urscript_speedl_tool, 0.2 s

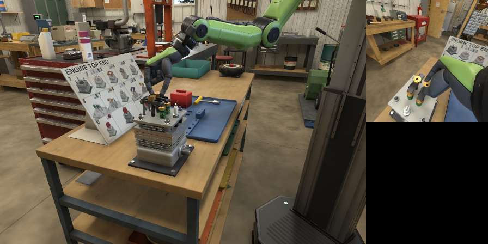R -80 204 665, -6 92 -39, -99 0 16, 7, tips 15 31 124, 16 60 125, 7 45 62, -10 43 56. Base. Camera 1240, 0 42 91, 100 1 0

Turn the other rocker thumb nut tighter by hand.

speedl(in_tool([0.000, 0.000, 0.000, 0.00, 0.00, 0.00]), a=5)
rq_move(255)
set_thumb([0.004, -0.091, 0.030])
set_index([-0.008, 0.084, 0.034])
set_middle([0.000, 0.000, 0.000])
set_ring([0.000, 0.000, 0.000])
set_base([0.000, 0.000, 0.00])
